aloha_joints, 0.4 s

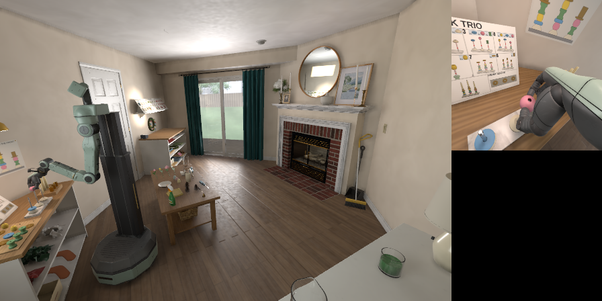R joints 75 5 117 -4 -81 35, 235 -510 174, 31 -8 -95, -26 -97 0, 17, tips 23 31 129, 23 80 131, 8 54 76, -14 52 67. Torso joints 685. Base. Camera 1353 1292 853, -94 -16 -29, -15 99 -4
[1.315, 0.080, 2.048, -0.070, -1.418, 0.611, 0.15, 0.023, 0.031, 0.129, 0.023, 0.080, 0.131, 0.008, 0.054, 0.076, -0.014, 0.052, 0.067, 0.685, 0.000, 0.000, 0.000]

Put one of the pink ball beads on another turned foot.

[1.316, 0.026, 1.926, -0.074, -1.239, 0.625, 0.02, 0.023, 0.038, 0.126, 0.024, 0.071, 0.127, 0.008, 0.053, 0.077, -0.014, 0.052, 0.067, 0.685, 0.000, 0.000, 0.000]
